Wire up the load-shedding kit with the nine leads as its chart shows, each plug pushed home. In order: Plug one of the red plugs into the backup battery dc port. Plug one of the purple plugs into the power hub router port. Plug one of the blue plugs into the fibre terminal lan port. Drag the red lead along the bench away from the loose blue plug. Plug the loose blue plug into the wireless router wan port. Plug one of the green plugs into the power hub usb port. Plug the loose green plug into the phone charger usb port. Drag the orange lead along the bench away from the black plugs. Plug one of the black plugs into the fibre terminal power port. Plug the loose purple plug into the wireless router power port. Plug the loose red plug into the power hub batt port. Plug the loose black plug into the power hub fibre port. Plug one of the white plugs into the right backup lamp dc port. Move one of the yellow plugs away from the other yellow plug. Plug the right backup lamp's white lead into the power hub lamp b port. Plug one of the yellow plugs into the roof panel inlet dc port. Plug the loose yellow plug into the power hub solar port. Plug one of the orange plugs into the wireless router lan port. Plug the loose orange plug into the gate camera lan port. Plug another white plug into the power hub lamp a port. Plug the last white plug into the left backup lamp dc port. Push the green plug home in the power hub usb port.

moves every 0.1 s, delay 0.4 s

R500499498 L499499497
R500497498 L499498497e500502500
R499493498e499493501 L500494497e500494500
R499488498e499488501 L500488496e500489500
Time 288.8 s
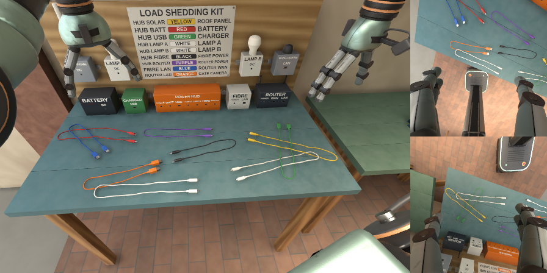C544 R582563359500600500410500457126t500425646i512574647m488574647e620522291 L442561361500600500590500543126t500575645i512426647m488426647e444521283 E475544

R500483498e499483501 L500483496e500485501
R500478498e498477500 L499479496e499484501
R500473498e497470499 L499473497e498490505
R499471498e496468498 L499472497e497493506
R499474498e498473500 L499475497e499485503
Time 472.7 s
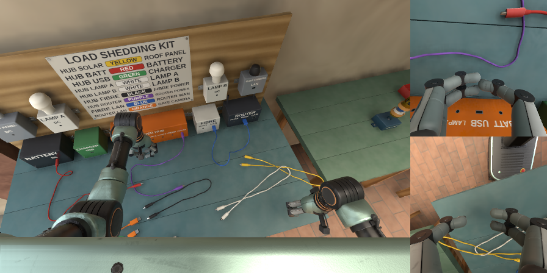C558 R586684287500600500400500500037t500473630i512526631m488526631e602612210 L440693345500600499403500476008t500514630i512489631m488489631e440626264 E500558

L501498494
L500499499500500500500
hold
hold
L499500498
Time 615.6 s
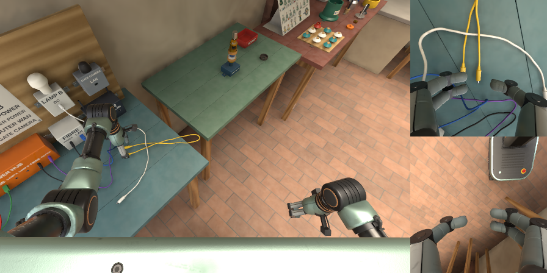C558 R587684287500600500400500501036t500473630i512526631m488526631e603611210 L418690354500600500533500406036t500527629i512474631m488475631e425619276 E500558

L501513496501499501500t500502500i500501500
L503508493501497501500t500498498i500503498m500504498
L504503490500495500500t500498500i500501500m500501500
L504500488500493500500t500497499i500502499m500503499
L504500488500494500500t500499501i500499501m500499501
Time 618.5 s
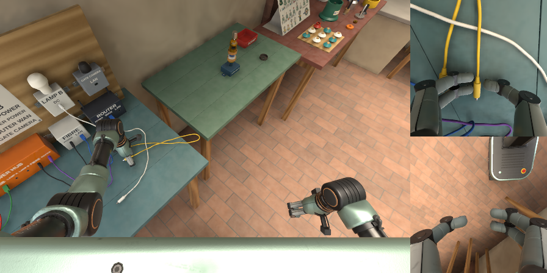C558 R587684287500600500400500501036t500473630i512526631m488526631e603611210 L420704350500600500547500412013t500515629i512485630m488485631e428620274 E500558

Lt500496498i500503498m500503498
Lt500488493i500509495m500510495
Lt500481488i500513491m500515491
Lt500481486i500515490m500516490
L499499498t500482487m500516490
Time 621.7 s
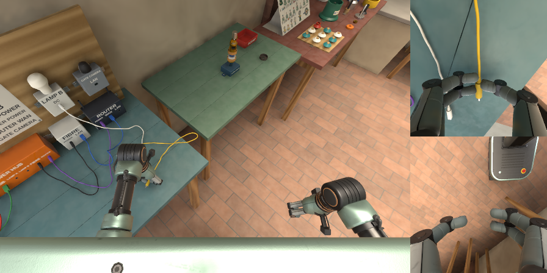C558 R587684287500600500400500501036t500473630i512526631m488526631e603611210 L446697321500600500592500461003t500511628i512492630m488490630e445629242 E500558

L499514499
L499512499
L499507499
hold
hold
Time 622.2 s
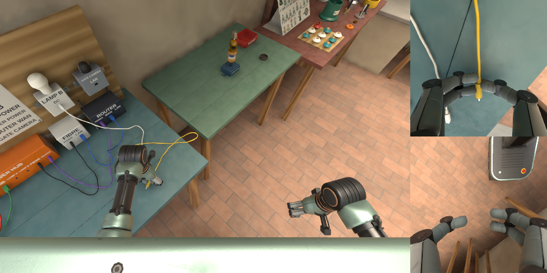C558 R587684287500600500400500501036t500473630i512526631m488526631e603611210 L446701321500600500592500462003t500511628i512492630m488490630e445629243 E500558

L500499499
hold
L500500499t500490493i500508494m500509494
Lt500503499i500493499m500495499
Lt500514502i500485501m500485501
L499498499t500517502i500483501m500484501
L499491499i500487501
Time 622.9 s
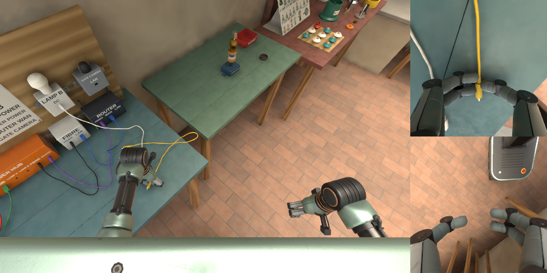C558 R587684287500600500400500501036t500473630i512526631m488526631e603611210 L446703321500600500592500462003t500511628i512492630m488490630e445629243 E500558

L499485499t500505500i500494500m500495500
L500482499
L500481499
L500482499
L499484499
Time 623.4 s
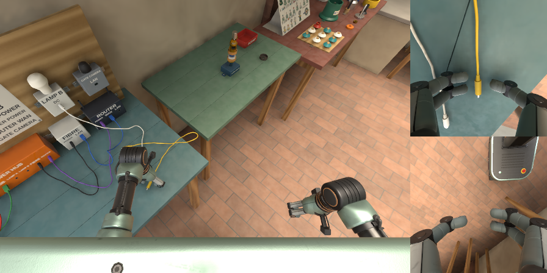C558 R587684287500600500400500501036t500473630i512526631m488526631e603611210 L446700321500600500592501462037t500528630i512474630m488474631e445629243 E500558

L499490500
hold
L500498500
L500499499
hold
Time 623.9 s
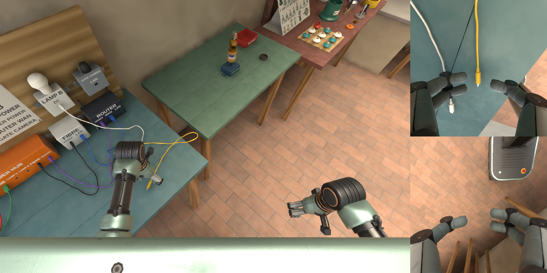C558 R587684287500600500400500501036t500473630i512526631m488526631e603611210 L446692321500600500592501462037t500528629i512474630m488474631e445629242 E500558

hold
hold
L490497492500501500500
L479495485
L468494477500502500500
L462494472500502499500
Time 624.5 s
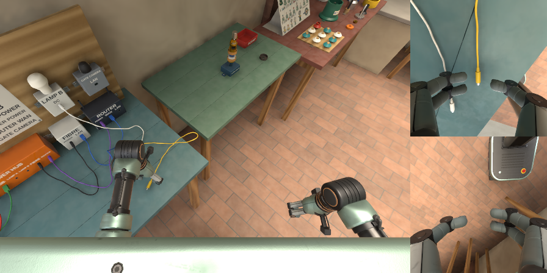C558 R587684287500600500400500501036t500473630i512526631m488526631e603611210 L446692321500600500592500462037t500528629i512474630m488474631e446629242 E500558

L461498471500502499500
L462502472500502500500
L469505477
L478505484500501500500
L489503492
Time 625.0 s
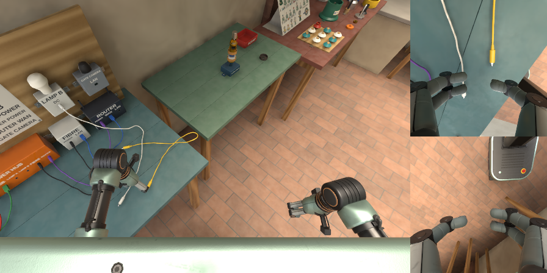C558 R587684287500600500400500501036t500473630i512526631m488526631e603611211 L430690310500600500591500459037t500527629i512474630m488474631e427628231 E500558

hold
L500500499
hold
hold
L500507500500499500500t500495500i500504500m500504500
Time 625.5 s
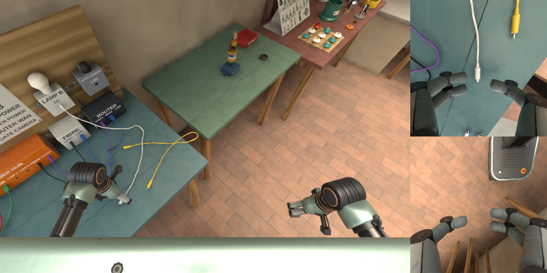C558 R587684287500600500400500501036t500473630i512526631m488526631e603611211 L421692303500600500590500457037t500527629i512474630m488474631e415623225 E500558

L500515502500498500500t500494500i500505500m500505500
L500518503500497500500m500505500
L500518503t500497500i500504500m500505500
L500515501m500503500
L500513499500499500500t500502500i500501500m500501500
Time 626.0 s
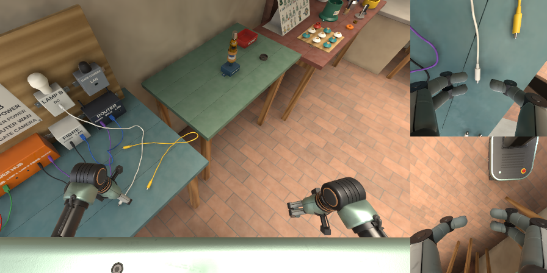C558 R587684287500600500400500501036t500473630i512526631m488526631e603611211 L421695304500600500591500458030t500524629i512477630m488476631e417624225 E500558

L500511499t500498498i500504499m500504499
L500508500t500499500i500501500m500501500
L500504500t500496499i500503499m500503499
Lt500500501i500499501m500498501
L500501499t500500501
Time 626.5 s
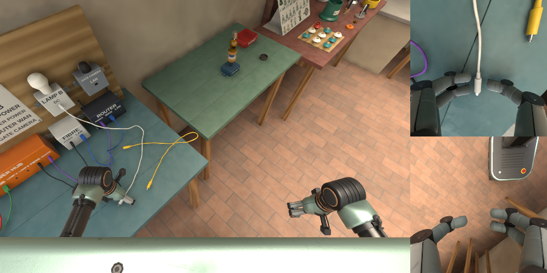C558 R587684287500600500400500501036t500473630i512526631m488526631e603611210 L421703304500600500592500461024t500522629i512481630m488481630e420625227 E500558

Li500498501
Lt500497501i500503501m500503501
Lt500496501i500504501m500504501
Lt500496501
Lt500496500i500505500m500505500
Li500505500m500505500
Lt500497500i500505500m500505500
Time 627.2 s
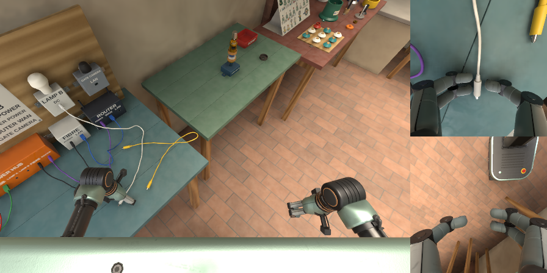C558 R587684287500600500400500501036t500473630i512526631m488526631e603611211 L421704305500600500592500461016t500517629i512484630m488484630e420626228 E500558

Lt500502501i500504501m500502501
Lt500498498i500502499m500502499
Lt500489493i500509495m500509495
Lt500482488i500514491m500514491
L500500499t500482488i500515491m500515491
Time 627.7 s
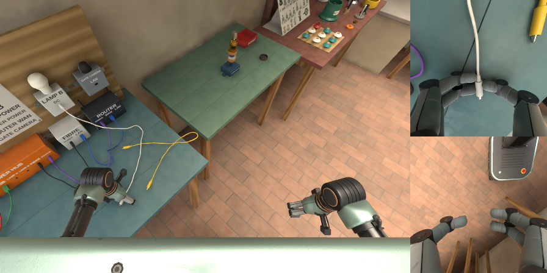C558 R587684287500600500400500501036t500473630i512526631m488526631e603611211 L421704305500600500592500461008t500514629i512490631m488489631e420626228 E500558

L500492499
L499484499500501500500m500516491
L494478499501504500500t500483488
L487475498501508501500
L476474497501516502500
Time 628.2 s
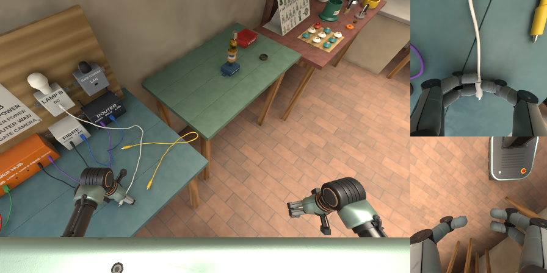C558 R587684287500600500400500501036t500473630i512526631m488526631e603611210 L421703305500600500592500461003t500511628i512491629m488490629e420625228 E500558

L468473496502524502500
L471471490503530502500
L478468484503534502500
L485471481502537502500
L488475482502538501500
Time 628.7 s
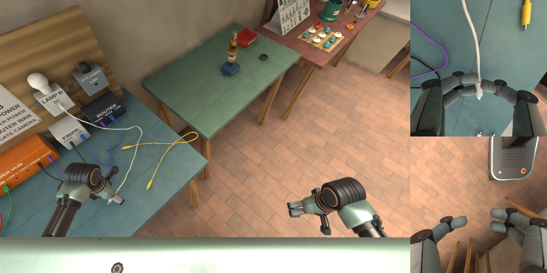C558 R587684287500600500400500501036t500473630i512526631m488526631e603611210 L412691304498600502581503441003t500511628i512491629m488490630e406619224 E500558

L486483487503536500500
L481490492503536500500
L475496497502537500500
L471501500502537500500
L469505504503534499500
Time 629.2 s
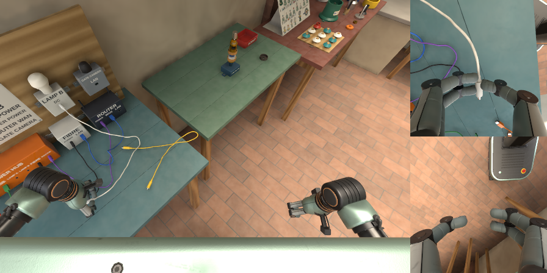C558 R587684287500600500400500501036t500473630i512526631m488526631e603611211 L403677296499600509528510405003t500511628i512491629m488490630e379594220 E500558

L468509507503532499500
L467512510502529499500
L467515512501526499500
L468517513501524499500
L474515511502521499500
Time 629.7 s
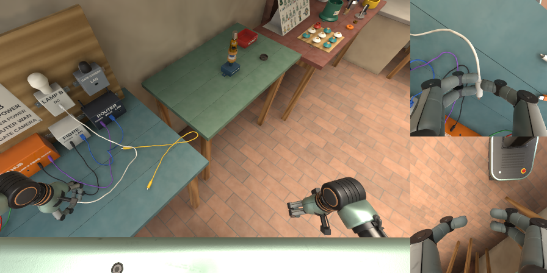C558 R587684287500600500400500501036t500473630i512526631m488526631e603611210 L388679297506599513466514407003t500511628i512491629m488490630e366573229 E500558

L481511508501516500500
L490506504501509500500
hold
L500499499500501501500
hold
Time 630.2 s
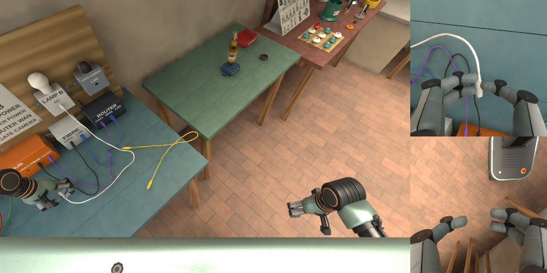C558 R587684287500600500400500501036t500473630i512526631m488526631e603611211 L373686303514598511433517428003t500511628i512491629m488490630e373589229 E500558

hold
hold
L500499500
B501504500
B504516500
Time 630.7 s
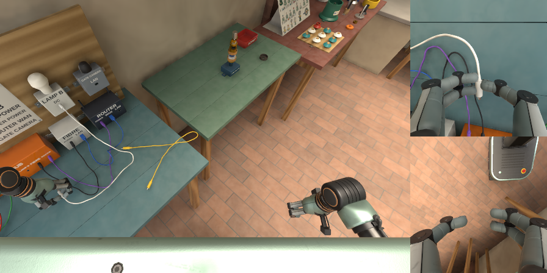C558 R587684287500600500400500501036t500473630i512526631m488526631e603611211 L372687304514599511431517430003t500511628i512491629m488490630e374590229 E500558

B507532500
B510545500
B512552500
B512550500
B509539501
B506525501
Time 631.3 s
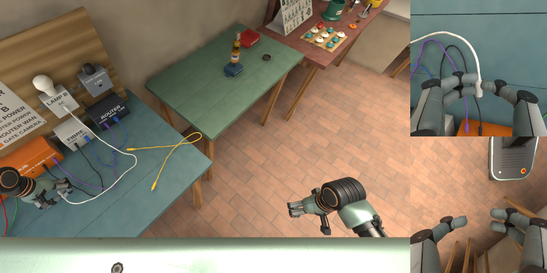C558 R585685287499600500400499501036t500473630i512526631m488526631e600611211 L370686304513599511431516430003t500511628i512491629m488490630e370590230 E500558

hold
hold
hold
hold
hold
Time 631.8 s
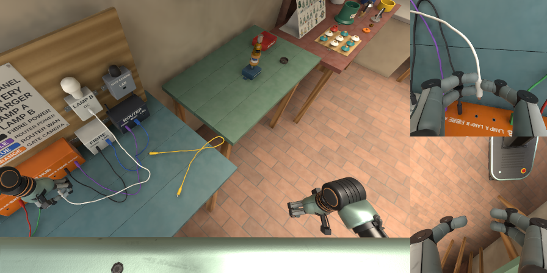C558 R589684287501600500400501501036t500473630i512526631m488526631e607611210 L374688303514598510431517430003t500511628i512491629m488490630e377589228 E500558

hold
hold
hold
hold
hold
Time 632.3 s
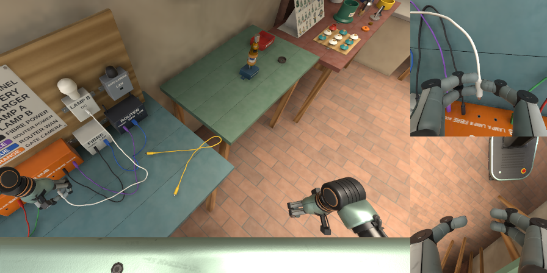C558 R587684287500600500400500501036t500473630i512526631m488526631e604611210 L372687304514599510431517430003t500511628i512491629m488490630e374590229 E500558

hold
hold
L492505506
L485510514
L482514519
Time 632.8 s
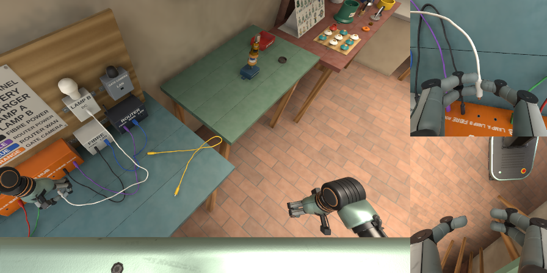C558 R587684287500600500400500501036t500473630i512526631m488526631e603611211 L372687304513599511431517430003t500511628i512491629m488490630e373590229 E500558

L481515520
L483514518
L486511515
L492506508
hold
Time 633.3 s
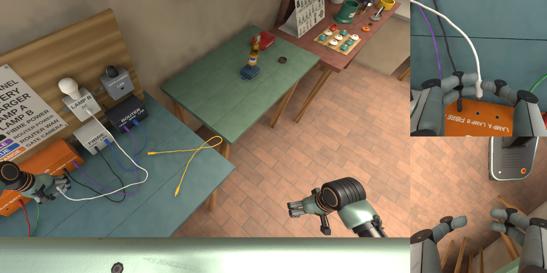C558 R587684287500600500400500501036t500473630i512526631m488526631e603611210 L365693311514598511431517430003t500511628i512491629m488490630e380600237 E500558

hold
L500498498
hold
hold
hold
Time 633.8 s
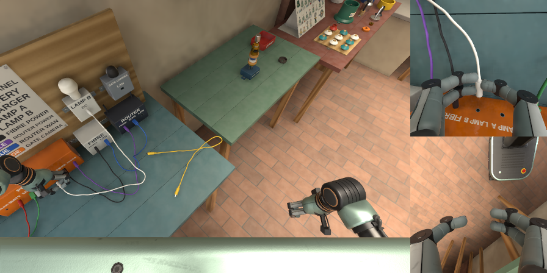C558 R587684287500600500400500501036t500473630i512526631m488526631e603611210 L361696315514599510431517430003t500511628i512491629m488490630e384604244 E500558

hold
hold
L501499499
hold
L502499499
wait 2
L497498502500503500500
L493497505501505501500
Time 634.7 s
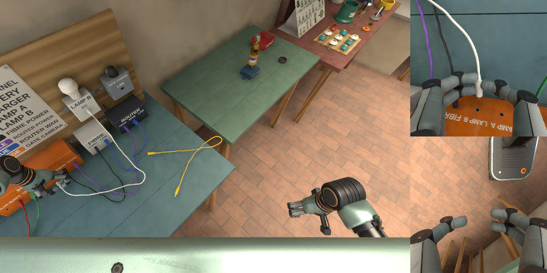C558 R587684287500600500400500501036t500473630i512526631m488526631e603611210 L361696315513599511431517430003t500511628i512491629m488490630e384604244 E500558

L492496507501505501500
L493497507501504501500
L495498505
L497500502500501500500
L498500501
